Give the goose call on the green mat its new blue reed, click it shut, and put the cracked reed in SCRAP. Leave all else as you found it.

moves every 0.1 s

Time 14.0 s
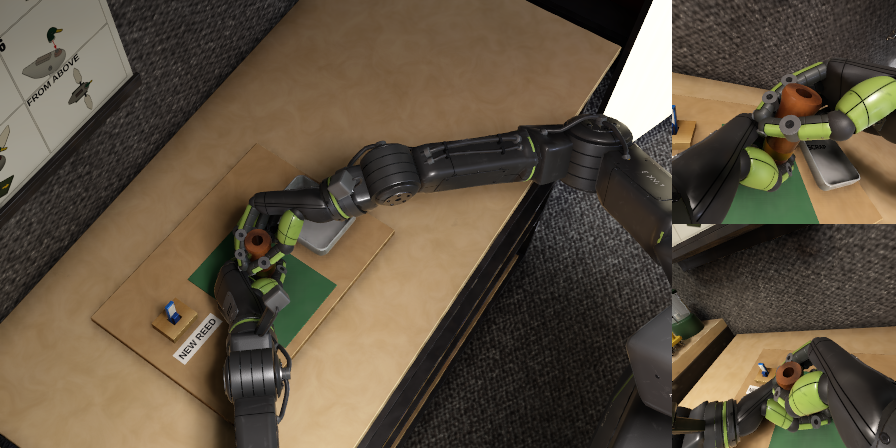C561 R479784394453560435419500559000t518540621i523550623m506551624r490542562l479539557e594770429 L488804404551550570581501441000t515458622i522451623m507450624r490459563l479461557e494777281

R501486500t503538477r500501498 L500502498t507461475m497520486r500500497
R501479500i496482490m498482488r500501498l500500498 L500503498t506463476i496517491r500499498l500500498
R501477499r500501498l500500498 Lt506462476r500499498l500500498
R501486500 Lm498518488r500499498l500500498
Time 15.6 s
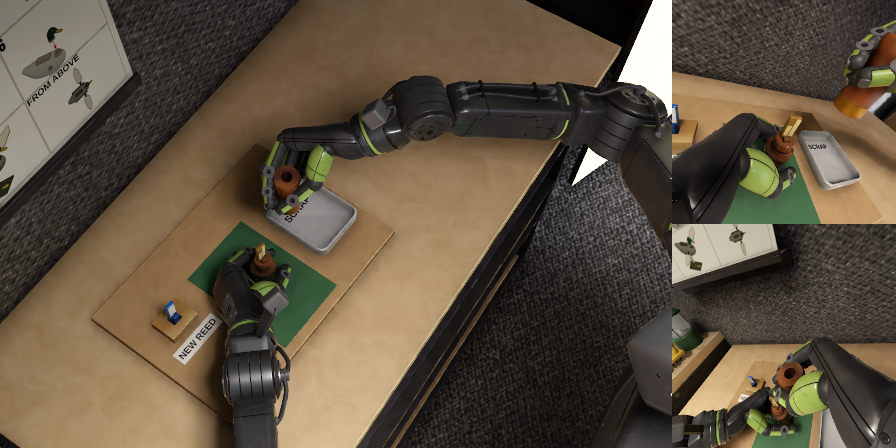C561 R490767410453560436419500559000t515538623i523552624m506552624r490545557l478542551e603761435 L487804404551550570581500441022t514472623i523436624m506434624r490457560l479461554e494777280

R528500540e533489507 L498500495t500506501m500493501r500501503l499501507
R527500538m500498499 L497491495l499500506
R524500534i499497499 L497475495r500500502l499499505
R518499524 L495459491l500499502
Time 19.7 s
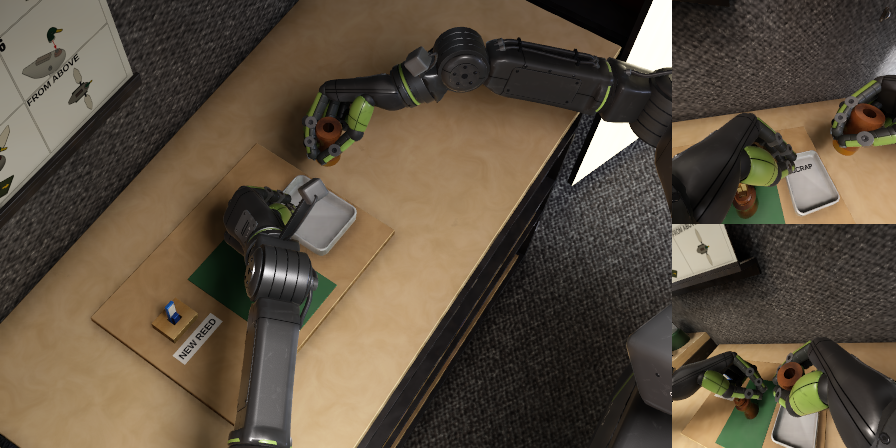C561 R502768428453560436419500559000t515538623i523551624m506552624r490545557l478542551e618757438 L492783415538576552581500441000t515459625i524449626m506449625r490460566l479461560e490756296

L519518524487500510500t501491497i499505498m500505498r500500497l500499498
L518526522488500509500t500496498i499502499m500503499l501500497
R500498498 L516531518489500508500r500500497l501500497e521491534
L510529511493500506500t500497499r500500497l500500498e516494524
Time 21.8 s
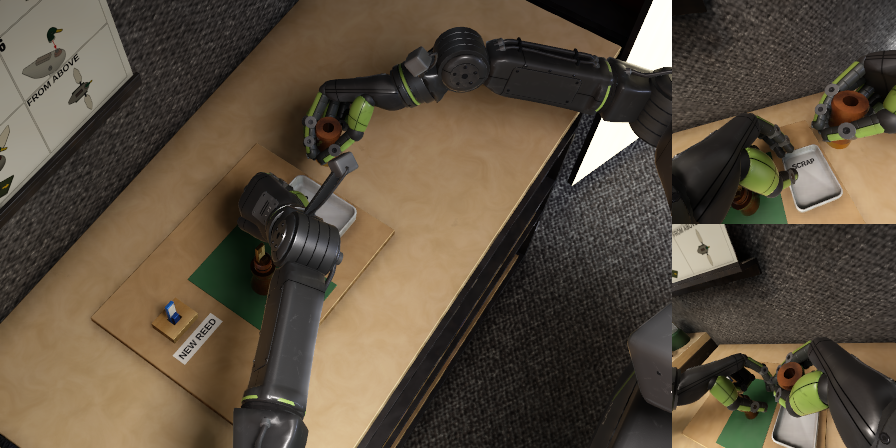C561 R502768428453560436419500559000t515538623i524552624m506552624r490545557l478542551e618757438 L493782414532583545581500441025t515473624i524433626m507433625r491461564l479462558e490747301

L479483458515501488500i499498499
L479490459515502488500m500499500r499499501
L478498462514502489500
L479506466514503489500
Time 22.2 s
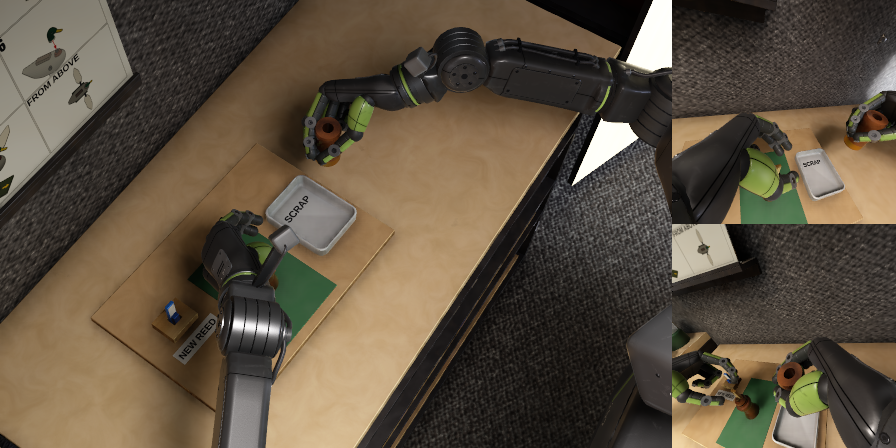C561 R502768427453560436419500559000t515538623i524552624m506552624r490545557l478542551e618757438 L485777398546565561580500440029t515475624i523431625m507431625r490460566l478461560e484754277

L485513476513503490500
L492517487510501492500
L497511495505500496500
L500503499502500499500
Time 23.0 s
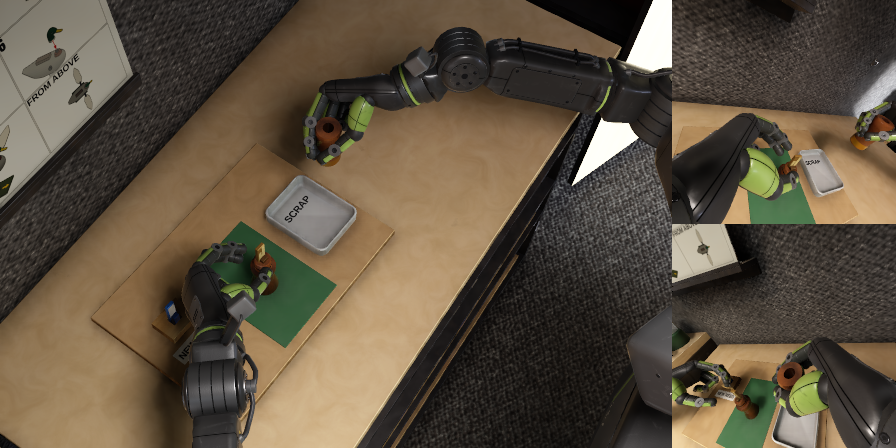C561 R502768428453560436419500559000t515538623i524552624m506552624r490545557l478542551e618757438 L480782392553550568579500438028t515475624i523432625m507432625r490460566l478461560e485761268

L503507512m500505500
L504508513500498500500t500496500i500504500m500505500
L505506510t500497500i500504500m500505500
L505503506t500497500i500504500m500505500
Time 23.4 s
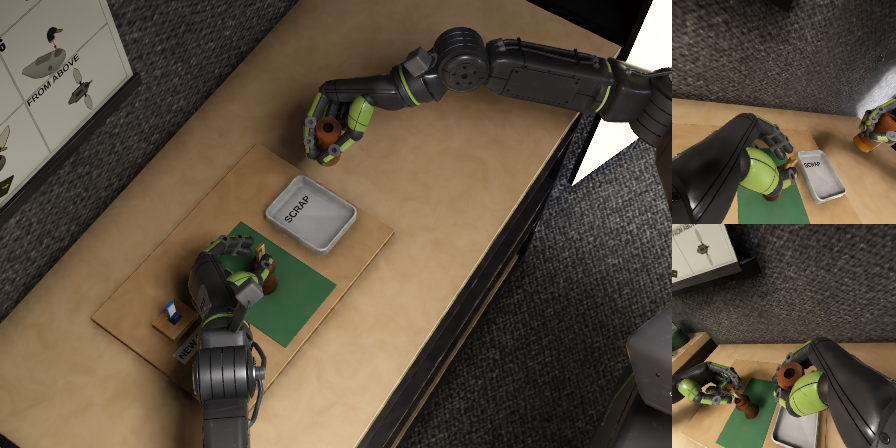C561 R502768428453560436419500559000t515538623i524552624m506552624r490545557l478542551e618757438 L482786398552550569580500440016t515469624i523437625m507439625r490460566l478461560e487764274

L503501502500500500500t500496500i500504500m500505500
Lt500496500i500504500m500505500
Lt500496500i500504500m500505500
Lt500496500i500504500m500505500
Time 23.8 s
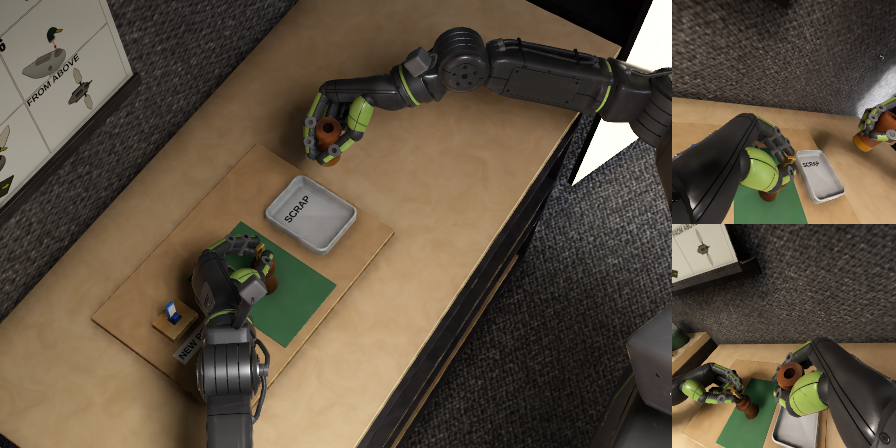C561 R502768428453560436419500559000t515538623i524552624m506552624r490545557l478542551e618757438 L482786399552550569580500440008t515465624i523441625m507444625r490460566l478461560e487764275

Lt500496500i500504500m500505500
Lt500501500i500504500m500500499
Li500505500
Lt500497499i500501500m499503499
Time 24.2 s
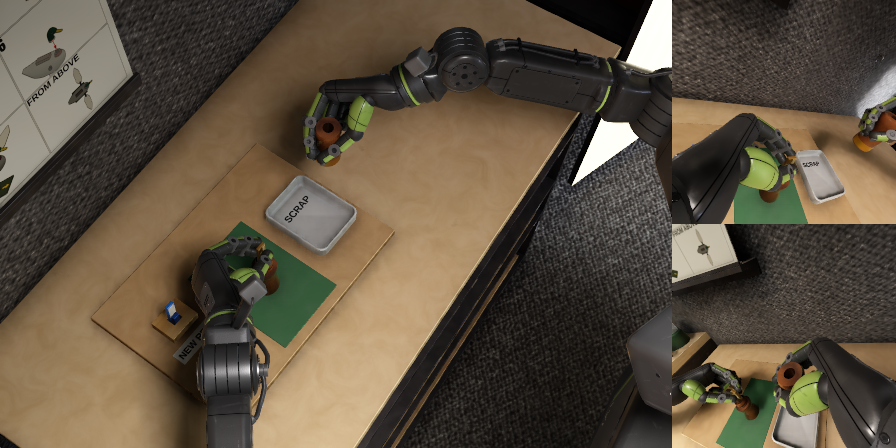C561 R502768428453560436419500559000t515538623i524552624m506552624r490545557l478542551e618757438 L482786399552550569580500440005t515466625i524446626m507446625r490460566l478461560e487764275

Lt500490498i500501499m499506499r500500499l501500499
L501496499t501484495i499503498m499508497r500500497l501500497
L501493499t501483494i499505497m500508496
L500489499i498506498r500500497
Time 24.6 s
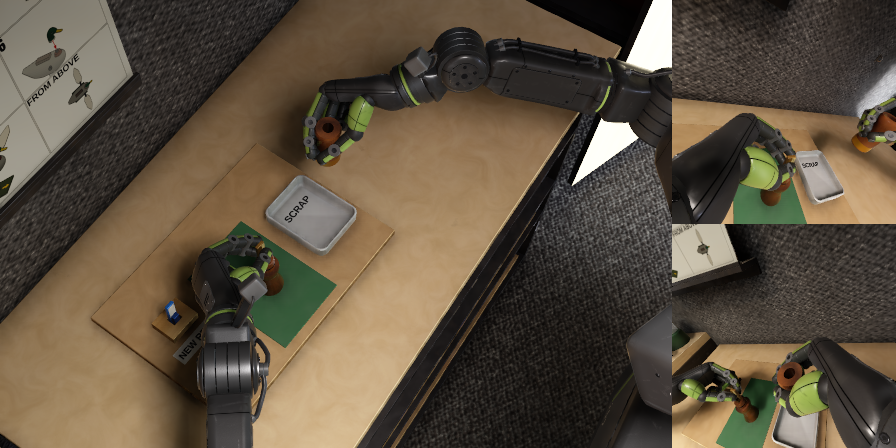C561 R502768428453560436419500559000t515538623i524552624m506552624r490545557l478542551e618757438 L482785399552550569580500440001t516463624i524445625m506447626r490460564l479461557e487764275

Rt497507498i499497499 L500487498t501485495i498507497m499509496r500500497l501499497
L501486498
L501486499t500486495r500500497
L500491499r500499497l500500498
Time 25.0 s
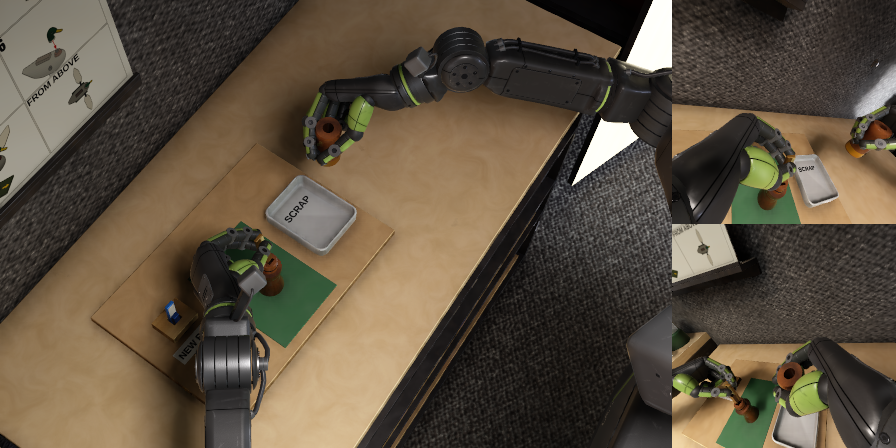C561 R502768428453560436419500559000t515538623i524552624m506552624r490545557l478542551e618757438 L482780399552550569580500440001t516463624i523446625m506448626r490460561l479460555e486762274

hold
Lr500499497l500500498
hold
L502499500499500500500
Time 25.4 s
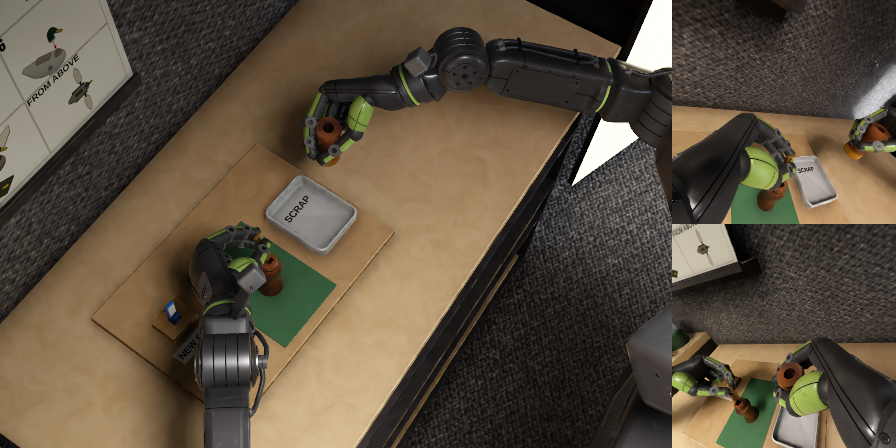C561 R502768428453560436419500559000t515538623i524552624m506552624r490545557l478542551e618757438 L482779399552550569580500440001t516463624i523446625m505448626r490459557l479460552e486761275

L506499507496500503500r500499499l500499499
L510498516493500506500
L514498523490499508500
L517500527488499510500r500499499l500499499
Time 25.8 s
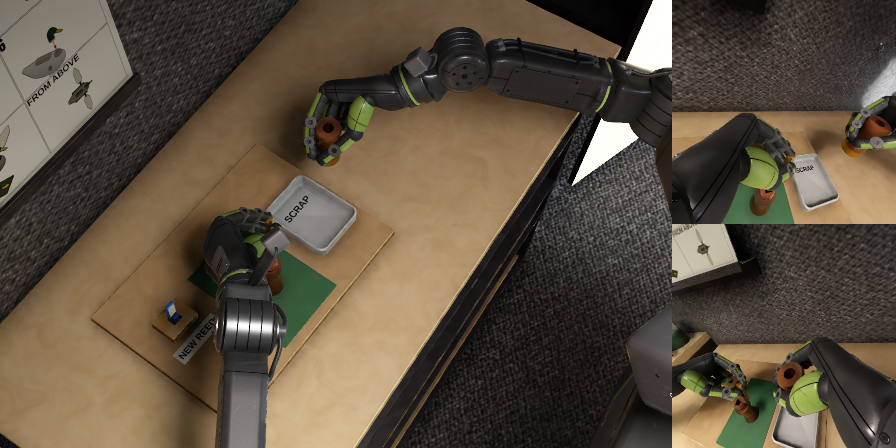C561 R502768428453560436419500559000t515538623i524552624m506552624r490545557l478542551e618757438 L487780407547563563580500440001t516463624i523446625m505448626r490458557l478459552e486758283

L518502528487499511500
L519505527486499511500
L519511525486499510500
L518518523487500510500
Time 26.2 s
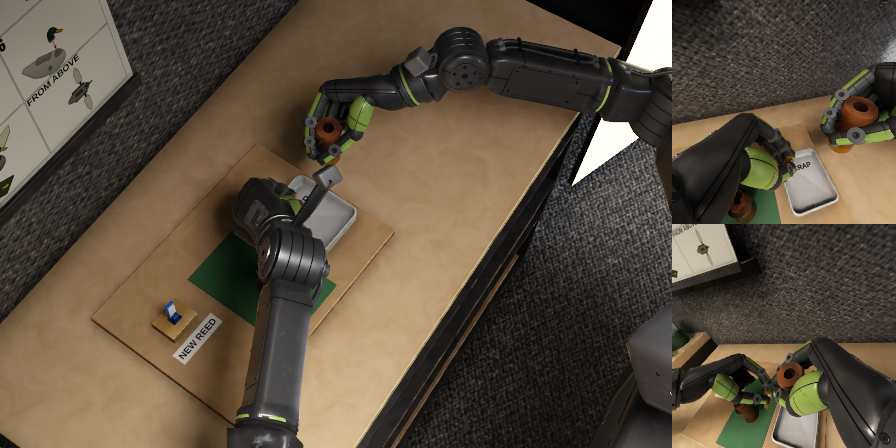C561 R502768428453560436419500559000t515538623i524552624m506552624r490545557l478542551e618757438 L493784417537579550581500441001t516463624i523446625m505448626r490458556l478458551e490751301

L517526521488500510500
L515531518489500509500
L510529511493500506500
L505523504497500503500t499486495i499506498m500509495r499499500
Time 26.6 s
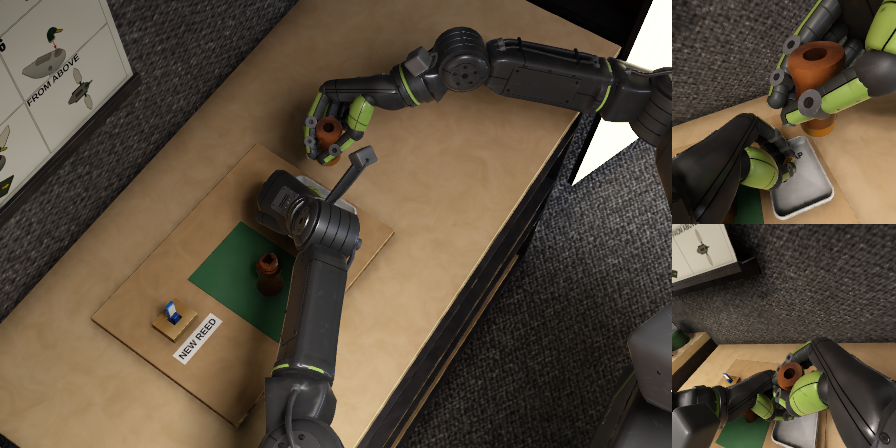C561 R502768428453560436419500559000t515538623i524552624m506552624r490545557l478542551e618757438 L499797425527589536581500441001t516463624i523446625m505448626r490458556l478458551e499751315

L501513500
Rt498509497
hold
hold
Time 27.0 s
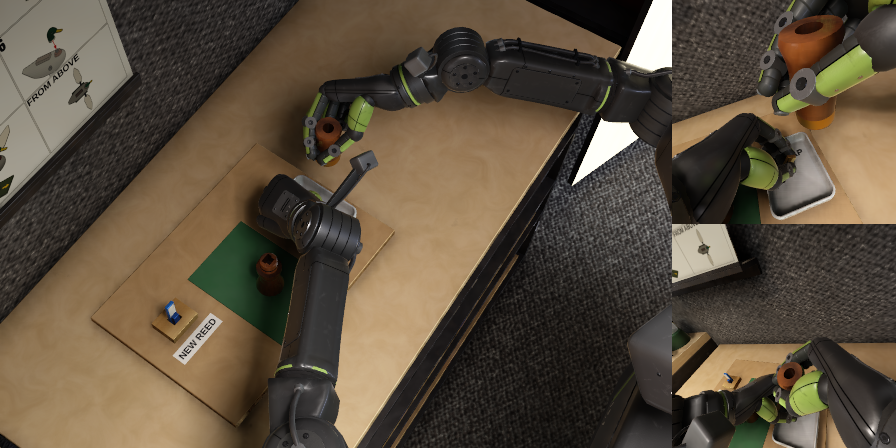C561 R502768427453560436419500559000t515538623i524552624m506552624r490545557l478542551e618757438 L499800425526590536581500441001t516463624i523445625m506448625r490457556l478458551e500753316

L501500498t499489497i499505498m499506497
L501501498t500496499i500502499m500502499
Lt500501500i500499500m500499500
L500500499t500503500i500497500m500496500
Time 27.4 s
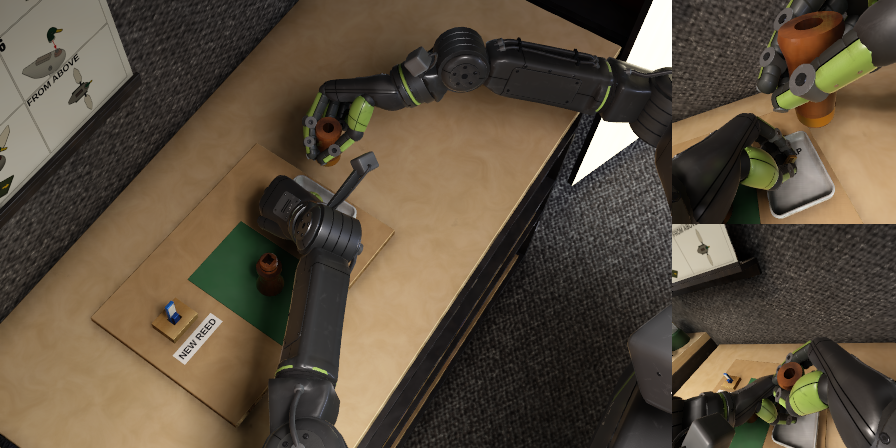C561 R502768428453560436419500559000t515538623i524552624m506552624r490545557l478542551e618757438 L499801425526590536581500441004t516465625i523444625m506447625r490457556l478458551e500753316

L500496499t499505500i500495500m500495500
L499490498t499514500i500486500m500482500r500502503l501501504
L498477495500500500500t499510499i500489500m500485500r500502506l500501503
L495466491m500489500r500501504l501502506
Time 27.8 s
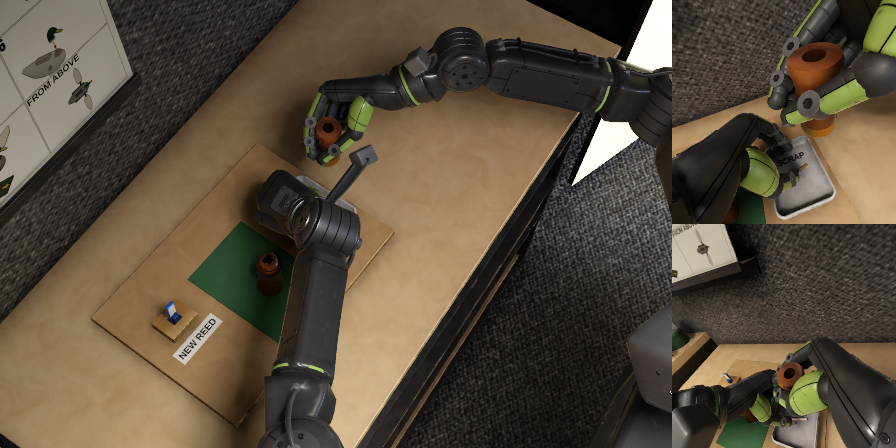C561 R502768428453560436419500559000t515538623i524552624m506552624r490545557l478542551e618757438 L498794424526590535581500441028t515475624i523432625m506432625r490459560l478459554e499751315

L489463479504500497500t500501500r500500502l500501503
L484466466508500494500r500500502l500500503
L478473456510500492500l500500502
R500499497 L476480452512500491500r500500502e476513441
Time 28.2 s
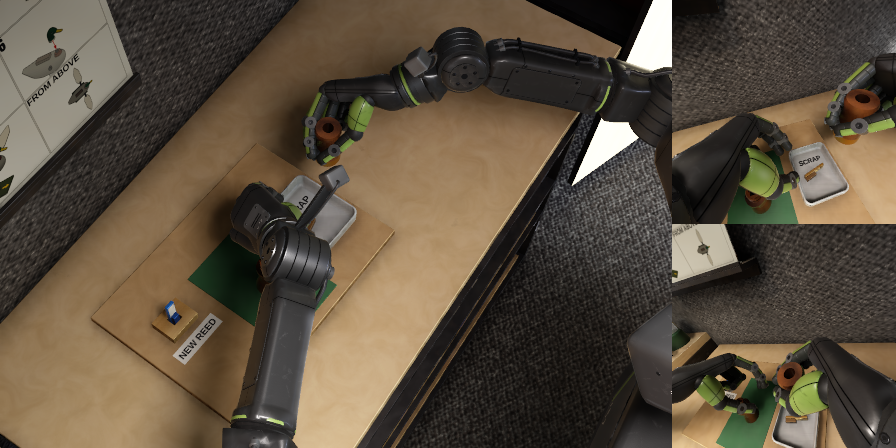C561 R502768428453560436419500559000t515538623i524552624m506552624r490545557l478542551e618757438 L492782412532584544581500441030t515476625i523431625m506431625r490459562l478460557e489747299

R500502495 L471489452513500490500r500500502l501500502
R498507492 L466496456513501490500r500500502
R496511489 L460504463512501491500r500500502l501500501
R496513485 L455511468511500491500
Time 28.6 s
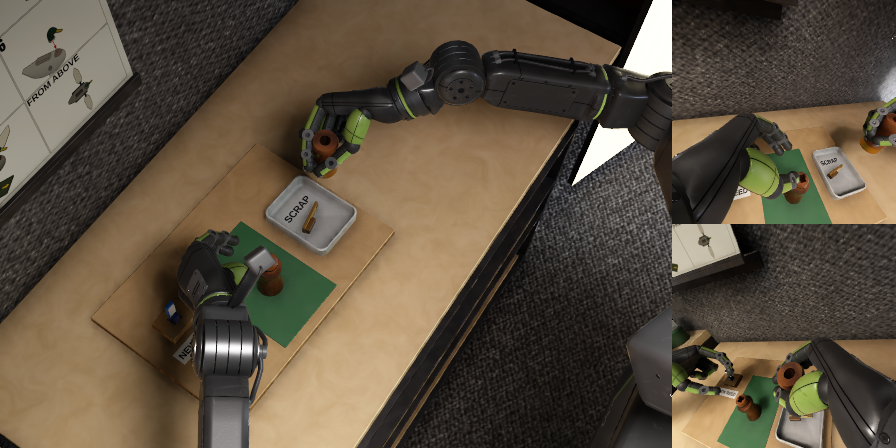C561 R501771425453560436419500559000t515538623i524552624m506552624r490545557l478542551e618758437 L478780394542569558581500441030t515476625i523431625m506431625r490459564l479460559e484754275

R495515483 L452513471510500491500r500501501l500501501
R495516483499500500500 L452514472510500492500r500501501
R495514485 L456519472510500493500
R496511486 L462524473508500495500
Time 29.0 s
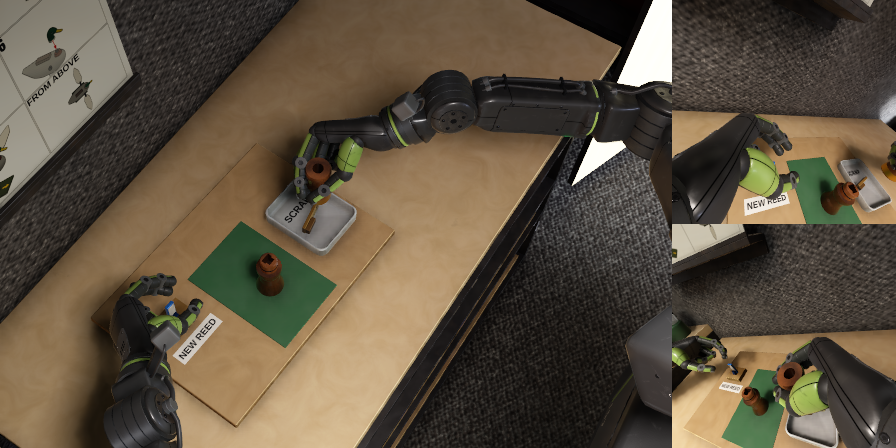C561 R498778418453560435419500559000t515538623i524552624m506552624r490545557l478542551e616762436 L458786382549554568581500441030t515476625i523431625m506431625r490460566l478461560e486762265

R498508489 L474525478505500497500
R499505493 L487522485
R500502497 L496513493
hold
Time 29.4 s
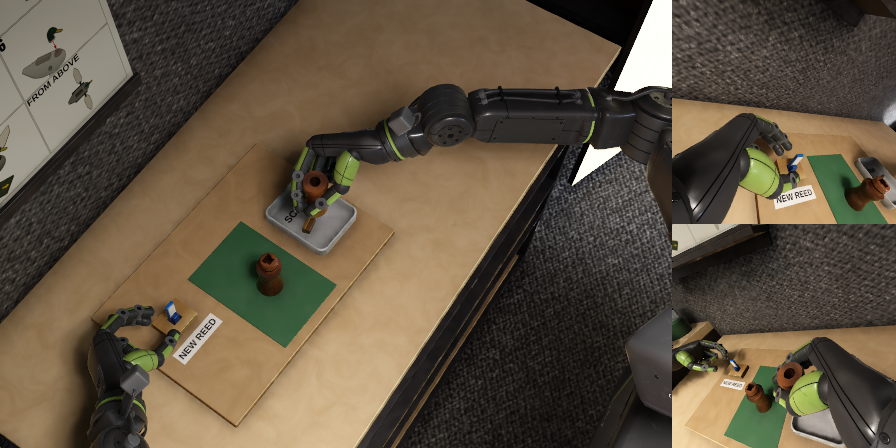C561 R497781415453560435419500559000t515538623i524552624m506552624r490545557l478542551e616763436 L450795375551550570581500441030t515476625i523431625m506431625r490460566l478461560e489770265

hold
L501499499
hold
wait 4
L501501505t500494500i500504500m500505500
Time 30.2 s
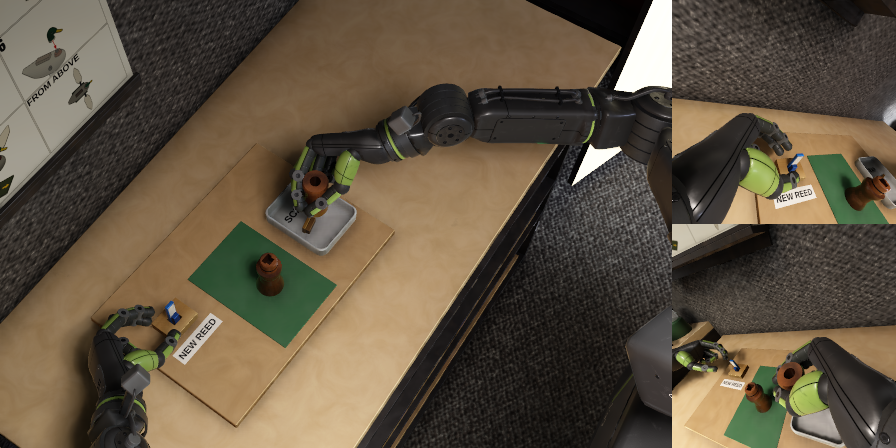C561 R497781415453560435419500559000t515538623i524552624m506552624r490545557l478542551e616763436 L450795375551550570581500441030t515476625i523431625m506431625r490460566l478461560e489770265

L501503511
L502505515t500494500i500505500m500505500
L503506515t500495500i500505500m500505500
L505506512t500495500i500505500m500505500
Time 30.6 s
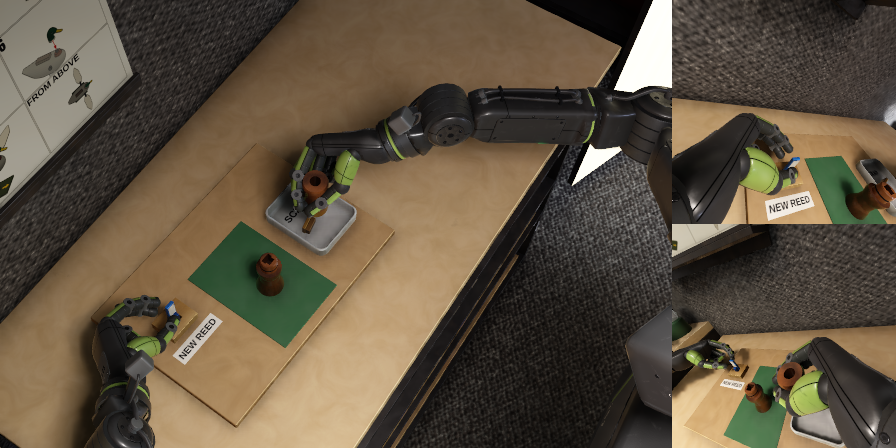C561 R497781415453560435419500559000t515538623i524552624m506552624r490545557l478542551e616763436 L451798381551550570581500441018t515469625i523437625m506436625r490460566l478461560e490771271

L505504507t500495500i500505500m500505500
L504502502t500494500i500505500m500505500
Lt500494500i500505500m500505500
Lt500494500i500505500m500505500
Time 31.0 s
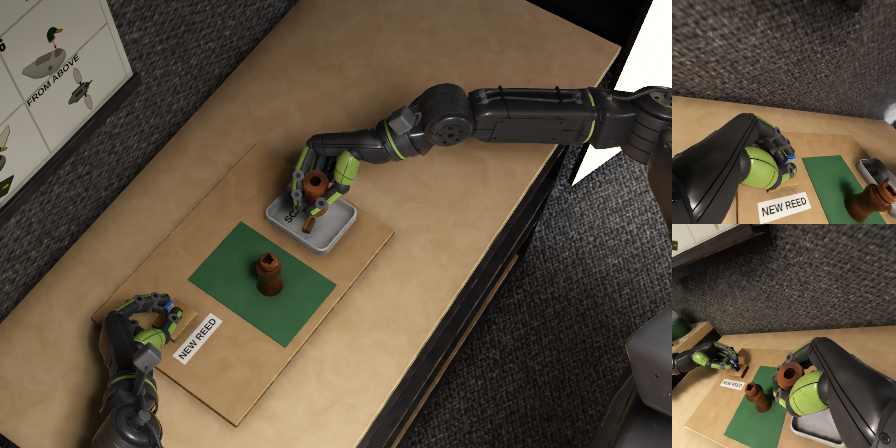C561 R497781415453560435419500559000t515538623i524552624m506552624r490545557l478542551e616763436 L452799384551550570581500441007t515464625i523442625m506442626r490460566l478461560e490772273

L500498499t500494500i500505500m500505500
Lt500495498i500502499m500502499
Lt500489496i499504498m500504497r500500499l501499498
Lt501484493i498506497m500506496r500500497
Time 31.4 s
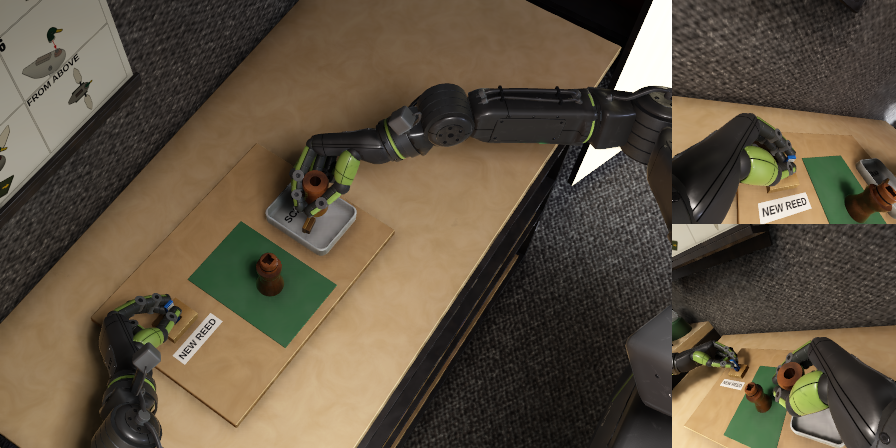C561 R497781415453560435419500559000t515538623i524552624m506552624r490545557l478542551e616763436 L452799384551550570581500441002t515462625i524444626m506444626r490460566l478461560e490771273

Lt501483493l501499497
Lt501484494i499508497m499507497r500500497l501500497
L501495499i499508497r500500497
L501491499t501485495l500500498
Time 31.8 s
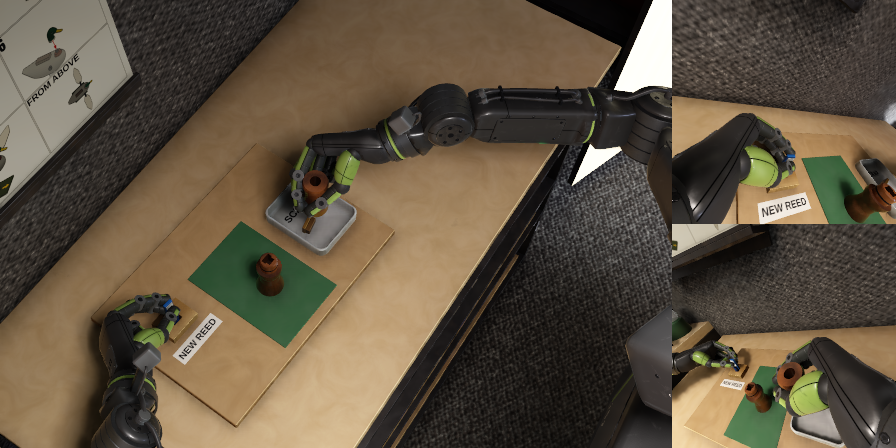C561 R497781415453560435419500559000t515538623i524552624m506552624r490545557l478542551e616763436 L452799384551550570581500441001t515460624i524444625m506444625r490460562l479460556e490771272

L500486499r500500497l500500498
L501481500499500501500
L510476504498500504500r500499497l500499498
L521473508498500508500
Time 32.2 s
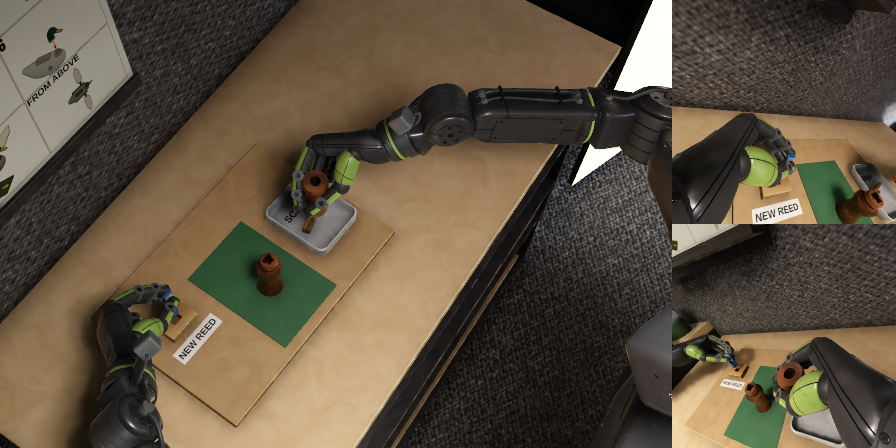C561 R497781415453560435419500559000t515538623i524552624m506552624r490545557l478542551e616763436 L453792385549552569581501441001t515460625i524444625m506444625r490460559l479460554e487767271

L530468511498500511500r500499498l500499498
L535465514497500513500
L541470516497500513500e494480504
L545478518497500513500r500499499l500499499
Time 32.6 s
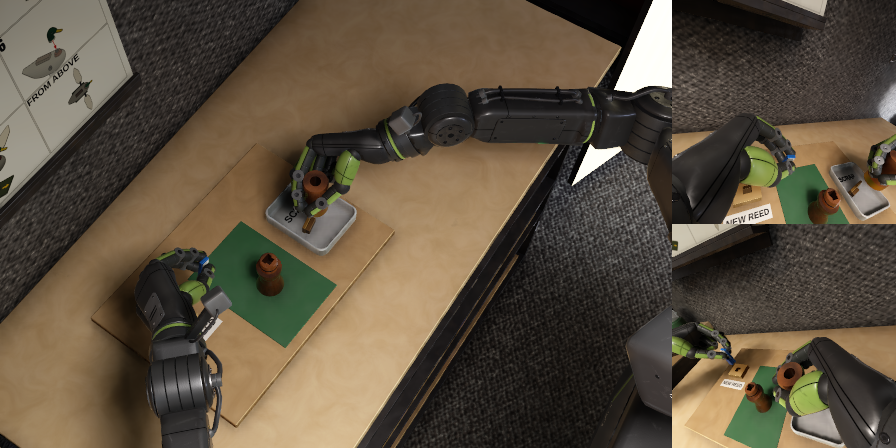C561 R498781415453560435419500559000t515538623i524552624m506552624r490545557l478542551e616763436 L468779391539563567580513441001t515460625i524444625m506444625r490459557l478459552e484756269

R500499500 L547487519497500513500
L545494519497500512500
L534503514498499509500t502485494r499499499
L521507508499499506500
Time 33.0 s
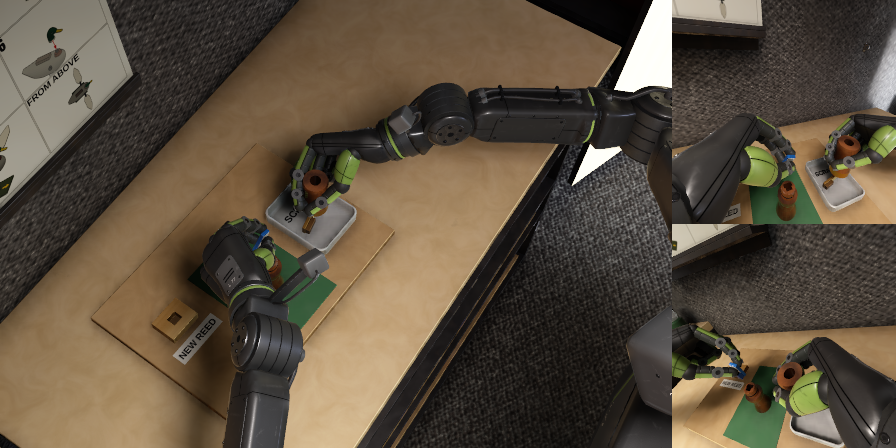C561 R498781416453560435419500559000t515538623i524552624m506552624r490545557l478542551e615763436 L485777399527572564577524440001t515460625i524444625m506444625r490458556l478458551e485759277

L509505502500500503500
L503501500
hold
hold
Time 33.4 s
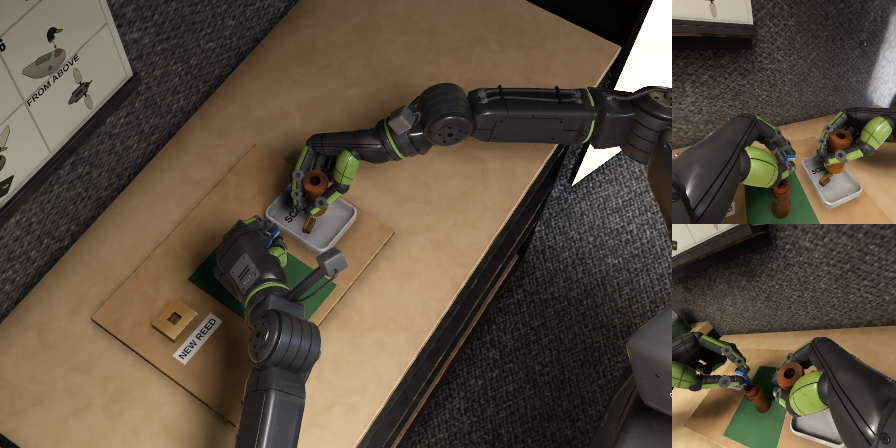C561 R497781415453560435419500559000t515538623i524552624m506552624r490545557l478542551e615763436 L488779400525573564576526440001t515460624i524444625m506444625r489458556l478458551e486761278

hold
hold
L501503497502499501500
L503506495504498502500
L503506495504498501500
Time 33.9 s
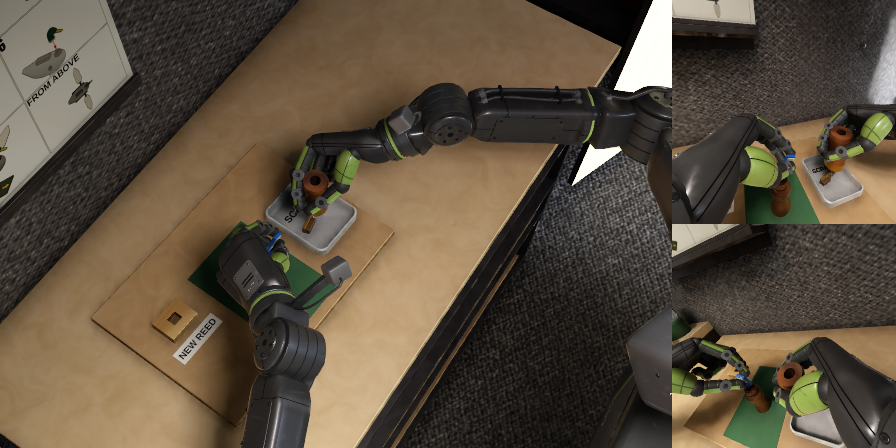C561 R497781415453560435419500559000t515538623i524552624m506552624r490545557l478542551e615763436 L488781399523571566577529442001t515460624i524444625m506444625r489458556l478458551e487764277

L501503497
L500502499501500499500
L501501499501500498500
L500500499502500494500
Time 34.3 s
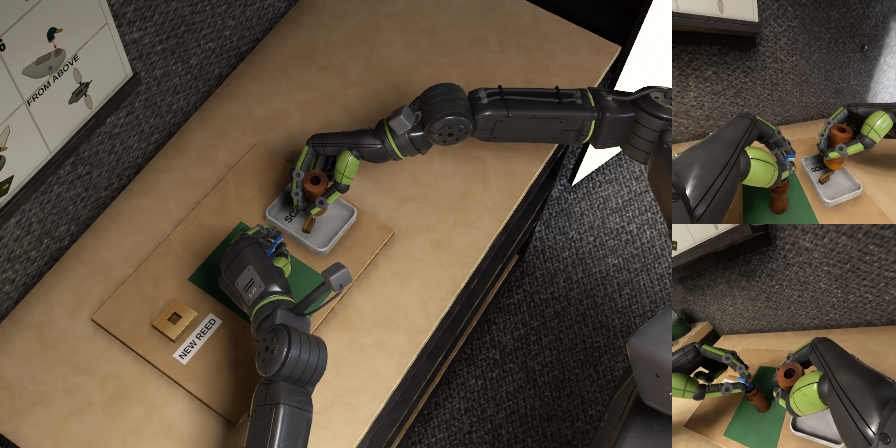C561 R497781416453560435419500559000t515538623i524552624m506552624r490545557l478542551e615763436 L489782399525569568578528443001t515460624i524444625m506444625r489458556l478458551e488766276

L498499498502500490500
L495500497503500488500
L495501497504500487500
L495502497503500487500
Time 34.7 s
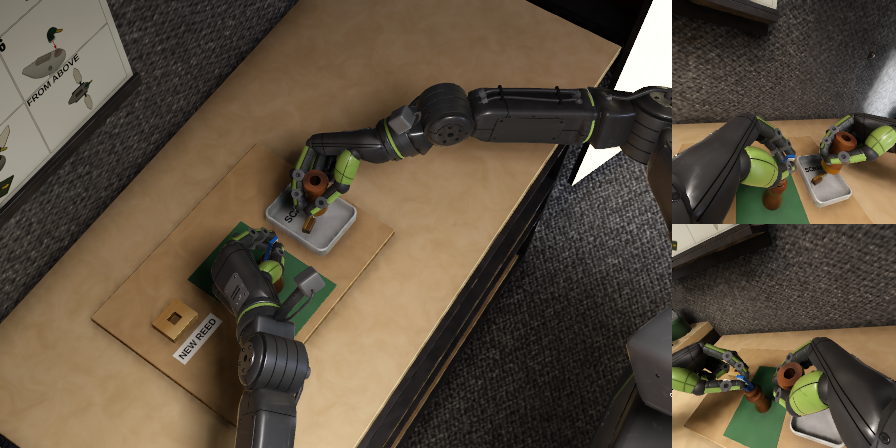C561 R497781415453560435419500559000t515538623i524552624m506552624r490545557l478542551e615763436 L487782399536560571582516445001t515460624i524444625m506444625r489458556l478458551e488767275

L495501497503500487500
L495502497503500489500
L496503498503500491500
L497502498502500495500
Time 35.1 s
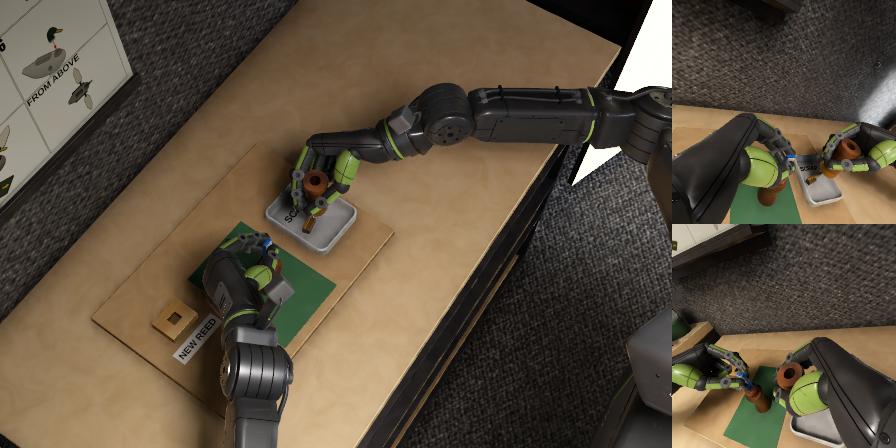C561 R497781415453560435419500559000t515538623i524552624m506552624r490545557l478542551e615763436 L485783398545551573583506445001t515460624i524444625m506444625r489458556l478458551e488767273

hold
hold
hold
L500502499500500498500
L500506499500500497500
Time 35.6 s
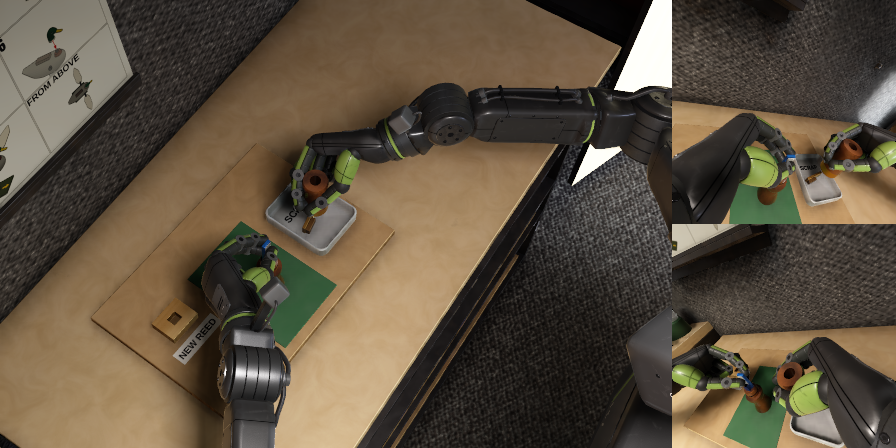C561 R497781416453560435419500559000t515538623i524552624m506552624r490545557l478542551e615763436 L485784398546550574583504445001t515460624i524444625m506444625r489458556l478458551e488767273

L499507499
L500506499
L501503498
hold
